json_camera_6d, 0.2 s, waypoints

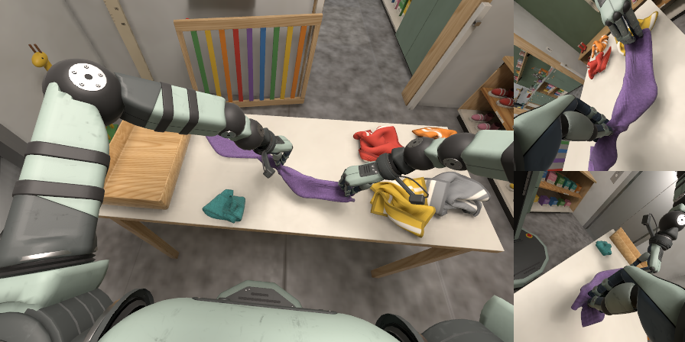R 252 59 635, -1 53 85, -100 -8 4, 0, tips 12 34 105, 19 43 106, 2 41 105, -11 39 102. L 67 -27 686, 0 52 85, -83 47 -29, 0, tips 14 -33 106, 18 -45 106, 7 -42 106, -11 -39 102. Base. Head 5 58. Camera 686, 0 -53 -85
{"right": {"position": [0.252, 0.059, 0.635], "rotation": [-0.091, 0.846, -0.525, -0.996, -0.083, 0.038], "gripper": 0.000, "thumb": [0.012, 0.034, 0.105], "index": [0.019, 0.043, 0.106], "middle": [0.002, 0.041, 0.105], "ring": [-0.011, 0.039, 0.102]}, "left": {"position": [0.067, -0.027, 0.686], "rotation": [0.555, 0.712, -0.430, -0.832, 0.472, -0.291], "gripper": 0.000, "thumb": [0.014, -0.033, 0.106], "index": [0.018, -0.045, 0.106], "middle": [0.007, -0.042, 0.106], "ring": [-0.011, -0.039, 0.102]}, "base": [0.000, 0.000, 0.000], "head": [0.089, 1.014]}

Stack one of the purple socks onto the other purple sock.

{"right": {"position": [0.205, 0.032, 0.642], "rotation": [-0.092, 0.845, -0.526, -0.996, -0.084, 0.039], "gripper": 0.000, "thumb": [0.017, 0.065, 0.089], "index": [0.015, 0.023, 0.096], "middle": [0.004, 0.034, 0.101], "ring": [-0.010, 0.039, 0.102]}, "left": {"position": [0.020, -0.054, 0.693], "rotation": [0.556, 0.711, -0.431, -0.831, 0.473, -0.292], "gripper": 0.000, "thumb": [0.016, -0.068, 0.088], "index": [0.016, -0.024, 0.096], "middle": [0.004, -0.032, 0.100], "ring": [-0.011, -0.038, 0.102]}, "base": [0.000, 0.000, 0.000], "head": [0.089, 1.014]}
